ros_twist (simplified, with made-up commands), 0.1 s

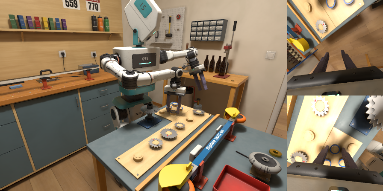R 397 56 26, 0 0 -100, -86 -52 0, 55. L 410 331 132, 43 11 -90, -88 28 -39, 52. Base. Camera 1025 -619 481, -77 53 -36, 57 82 0

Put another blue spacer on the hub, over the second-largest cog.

right_twist: {linear: {x: 0.000, y: 0.000, z: 0.000}, angular: {x: 0.00, y: 0.00, z: 0.00}}
right_gripper: {position: 0.021}
left_twist: {linear: {x: 0.000, y: 0.000, z: 0.000}, angular: {x: 0.00, y: 0.00, z: 0.00}}
left_gripper: {position: 0.052}
cmd_vel: {linear: {x: 0.000, y: 0.000}, angular: {z: 0.00}}
